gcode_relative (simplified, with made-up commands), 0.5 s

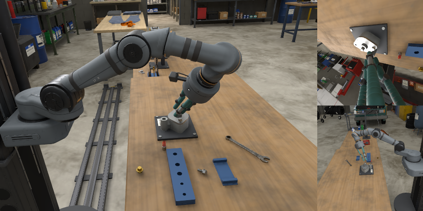R 563 -48 107, -32 53 -78, 42 -66 -62, 21. Base. Camera 438 -808 525, 6 89 -46, 100 -8 -3

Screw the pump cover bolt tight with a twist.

G91 G1 X3.7 Y3.0 Z0.7 A-22.0 B-14.0 C37.3 S20.7
